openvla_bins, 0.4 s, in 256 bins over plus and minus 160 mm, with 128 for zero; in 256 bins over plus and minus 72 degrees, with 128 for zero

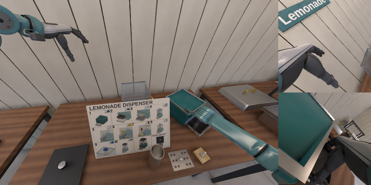R 417 205 631, 8 75 65, 84 -41 37, 96, tips 15 -20 118, 22 112 121, 4 110 124. L -282 -202 435, 16 40 90, -32 89 -33, 96, tips 15 12 123, 21 -106 124, 4 -106 125. Base. Head 6 40. Camera 603, 0 -76 -65

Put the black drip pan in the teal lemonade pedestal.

130 131 131 130 125 132 255 128 128 128 127 128 128 128 128 128 128 128 128 128 128 128 255 128 128 128 128 128 128 128 128 128 128 128 128 128 128
